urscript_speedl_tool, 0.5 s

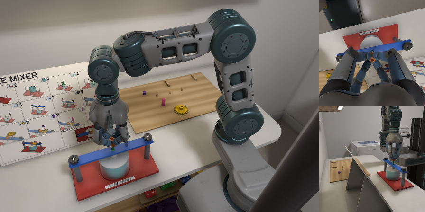R -109 563 473, 0 100 0, -84 0 54, 12, tips 0 -15 156, 16 0 156, 0 16 157, -15 0 156. Base. Camera 736, 4 66 75, 100 -6 0

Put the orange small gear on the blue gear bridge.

speedl(in_tool([0.001, 0.000, 0.005, 0.00, 0.00, -0.01]), a=5)
rq_move(255)
set_thumb([0.000, 0.000, 0.000])
set_index([0.000, 0.000, 0.000])
set_middle([0.000, 0.000, 0.000])
set_ring([0.000, 0.000, 0.000])
set_base([0.000, 0.000, 0.000])
